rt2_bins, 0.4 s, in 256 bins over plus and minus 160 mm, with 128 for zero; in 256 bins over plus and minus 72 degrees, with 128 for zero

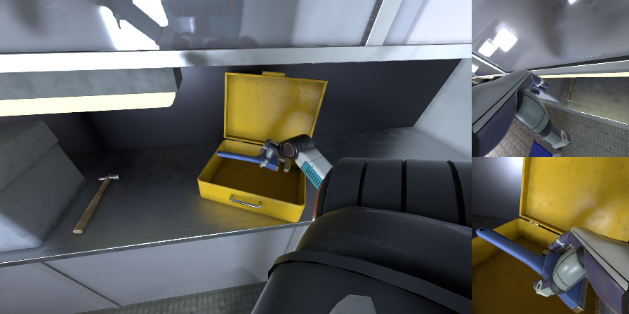R 343 -612 177, 44 17 -88, 48 -87 7, 68, tips 15 6 123, 20 90 122, 3 88 123, -13 85 120, -28 98 100. L 445 -81 646, 0 0 -100, -100 0 0, 93, tips 15 10 122, 21 -103 119, 4 -105 123, -13 -106 119, -28 -102 98. Camera 79 -69 665, 47 -62 -63, -80 -60 0

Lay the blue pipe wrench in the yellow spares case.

0 124 124 118 128 128 128 110 127 128 128 128 128 128 128 128 128 128 128 128 127 129 127 128 128 128 128 128 128 0 128 128 128 128 128 128 128 128 128 128 128 128 128 128 128
